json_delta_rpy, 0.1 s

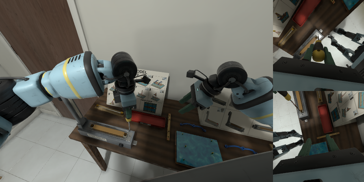R 391 -275 270, 22 41 -89, 89 -46 0, 50. L 401 -32 275, -1 -1 -100, -100 -9 1, 33. Base. Head -10 41. Camera 108 -15 642, 74 -14 -66, -18 -98 0

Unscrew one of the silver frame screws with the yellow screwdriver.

{"left": {"position": {"x": 0.1, "y": 0.0, "z": -3.3}, "rotation": {"roll": 0.0, "pitch": 0.0, "yaw": -10.5}, "grip": 0.00}}
